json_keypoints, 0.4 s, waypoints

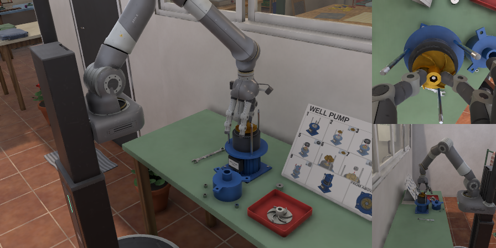R 513 -232 226, 0 0 -100, -92 -40 0, 20, tips 0 -23 175, 30 95 176, 0 20 177, -30 96 176. Camera -330 -1245 891, 44 78 -45, 85 -53 -8
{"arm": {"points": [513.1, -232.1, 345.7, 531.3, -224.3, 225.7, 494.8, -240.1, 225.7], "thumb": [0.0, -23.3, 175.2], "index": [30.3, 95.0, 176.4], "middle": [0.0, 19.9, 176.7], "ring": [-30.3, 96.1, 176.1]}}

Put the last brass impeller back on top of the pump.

{"arm": {"points": [511.9, -231.9, 334.6, 523.6, -227.2, 214.6, 500.6, -237.1, 214.6], "thumb": [0.0, -14.0, 171.8], "index": [30.3, 94.9, 176.5], "middle": [0.0, 6.5, 171.6], "ring": [-30.3, 96.0, 176.2]}}
